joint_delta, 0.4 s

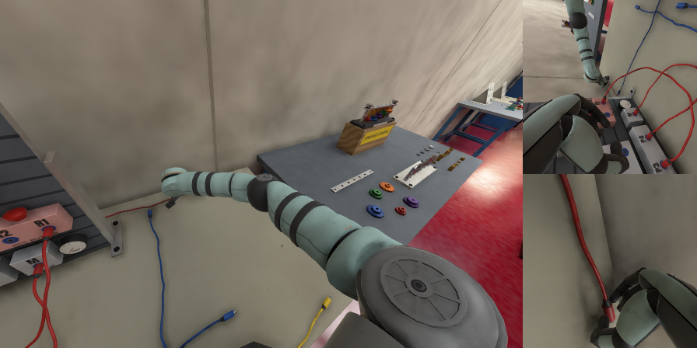R joints 79 27 -72 51 53 -89 72, 693 -214 1, -4 -57 -82, 100 -8 0, 12, tips 14 22 90, 14 57 92, 6 37 62. L joints 7 80 26 123 123 -78 -37, 441 340 234, 56 10 -82, -17 99 0, 13, tips 14 -22 90, 14 -58 92, 6 -37 62. Torso joints 200. Base. Head -38 31. Camera 159 -53 531, 57 -52 -63, -60 -79 11

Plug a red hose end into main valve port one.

R499501503505499496499492t500505500i501492500m500500500 L499500501500500500500501t500499500i500500499m500500500 B500500500
